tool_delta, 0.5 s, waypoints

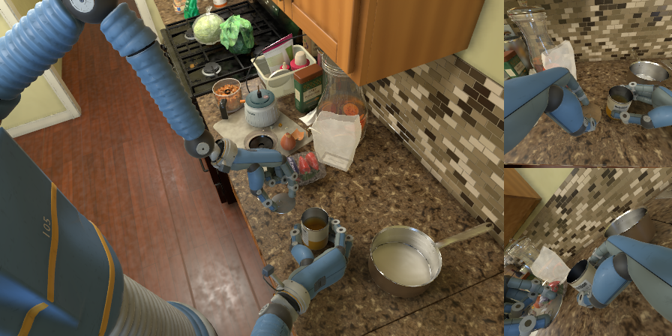R 66 932 547, -5 31 95, 100 -1 5, 72, tips 28 24 198, 37 121 200, 8 123 199, -21 121 194. L -31 890 636, 26 90 -36, -81 0 -59, 26, tips 26 -43 198, 27 -117 200, 11 -72 101, -19 -69 90. Camera 1914, -10 75 65, 99 13 0

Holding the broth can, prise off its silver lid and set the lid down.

R493499501500500501485t496539492i500475495m499492499r500495499 L459500569502497498485t501489497i501511498m500500500r500500500
